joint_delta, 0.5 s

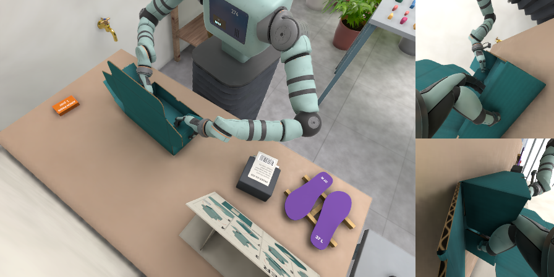R joints 24 44 -38 117 40 -46 -39, 488 -119 839, 82 -4 -58, 0 100 -6, 0, tips 8 29 104, 17 38 104, 5 39 102. L joints 34 57 -38 108 109 -50 -47, 454 134 860, 27 -29 -92, -3 95 -31, 55, tips 13 -8 104, 17 -77 105, 4 -75 105. Torso joints 235. Base. Camera 785 511 1645, -41 -32 -86, -69 72 6

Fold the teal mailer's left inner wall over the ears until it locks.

R497497496488492514490500t509532484i498483490m499495497 L583507413518359434676486t500491500i500508501m500504500 B500500500
